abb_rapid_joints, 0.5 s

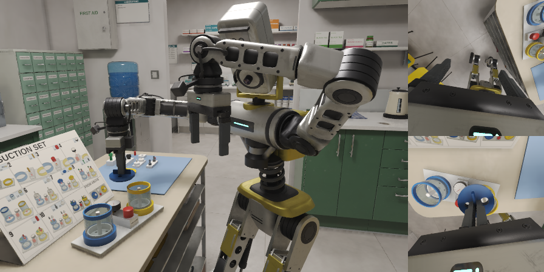R joints 96 42 -86 96 -84 98 90, 464 -186 173, -1 0 -100, -58 -81 1, 5. L joints 141 44 -108 106 129 -98 59, 361 182 333, 0 0 -100, 0 -100 0, 110. Torso joints 421. Base. Camera 715 728 520, -51 -82 -25, -85 53 -1
T_ROB_R: MoveAbsJ [96.1,41.7,-85.9,95.6,-84.0,98.2,89.8], vmax, fine, tool0;
T_ROB_R: g_MoveTo 5.2;
T_ROB_L: MoveAbsJ [140.5,43.9,-108.4,105.5,128.6,-98.5,58.6], vmax, fine, tool0;
T_ROB_L: g_MoveTo 110.0;
Set_torso [421.4];
Set_base [0.0,0.0,0.0];

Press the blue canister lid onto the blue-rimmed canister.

T_ROB_R: MoveAbsJ [96.2,16.6,-87.4,61.0,-86.8,96.9,100.8], vmax, fine, tool0;
T_ROB_R: g_MoveTo 0.4;
Set_base [0.1,0.0,0.0];
